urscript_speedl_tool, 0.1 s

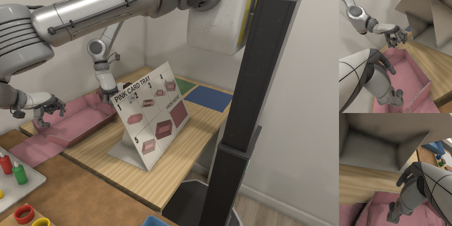R -226 520 866, -13 98 14, 54 19 -82, 28, tips 15 20 122, 17 81 123, 7 47 80, -10 43 71. L -392 506 695, 9 96 25, -51 26 -82, 26, tips 14 -21 128, 17 -80 129, 7 -47 78, -10 -44 70. Base. Camera 630, 4 54 84, 100 -7 0

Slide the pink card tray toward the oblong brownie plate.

speedl(in_tool([-0.004, 0.005, -0.001, 0.00, 0.00, 0.00]), a=5) # right
rq_move(185) # right
set_thumb([0.000, 0.000, 0.000]) # right
set_index([0.000, 0.000, 0.000]) # right
set_middle([0.000, 0.000, 0.000]) # right
set_ring([0.000, 0.000, 0.000]) # right
speedl(in_tool([0.002, 0.003, -0.001, 0.00, 0.00, 0.00]), a=5) # left
rq_move(166) # left
set_thumb([0.004, 0.014, -0.008]) # left
set_index([0.001, -0.023, -0.005]) # left
set_middle([0.000, 0.000, 0.000]) # left
set_ring([0.000, 0.000, 0.000]) # left
set_base([0.000, 0.000, 0.00])
